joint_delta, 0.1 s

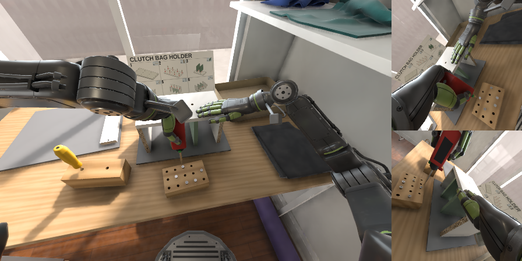R joints 52 39 -38 101 90 -74 -32, 480 -102 136, 7 23 -97, 22 95 24, 31, tips 55 104 74, 27 144 96, 4 155 100, -18 146 96, -40 123 85. L joints 112 41 -88 133 78 -76 74, 366 56 226, 0 -4 -100, -91 41 -1, 29, tips 36 -26 122, 17 -73 125, 3 -66 124, -12 -64 121, -27 -68 109. Torso joints 357. Base. Head 0 47. Camera 98 0 526, 68 0 -73, 0 -100 0

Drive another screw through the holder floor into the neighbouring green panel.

R519489462486469461518484t500500500i499488512m501471524r501497503 L492496495509487500513485t496473490i502518496m501504498r500499500l500500500 B500500500 E499500
